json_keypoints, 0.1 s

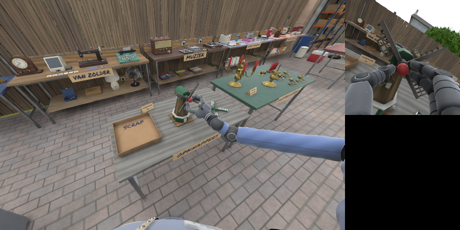R 833 -105 276, 86 51 -1, 46 -76 45, 35, tips 0 -29 177, 15 29 178, -15 28 178. Base. Camera 139 -3 771, 74 4 -68, 5 -100 0
{"arm": {"points": [729.6, -166.0, 276.4, 820.1, -83.6, 263.0, 845.4, -125.9, 288.0], "thumb": [0.0, -29.3, 176.6], "index": [15.2, 28.5, 177.8], "middle": [-15.2, 28.5, 178.2]}, "base": [0.0, 0.0, 0.000]}

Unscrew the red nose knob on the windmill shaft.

{"arm": {"points": [729.6, -166.0, 276.5, 820.8, -84.6, 263.6, 844.9, -124.9, 287.8], "thumb": [0.0, -27.3, 176.6], "index": [15.2, 27.5, 177.8], "middle": [-15.2, 26.5, 178.2]}}
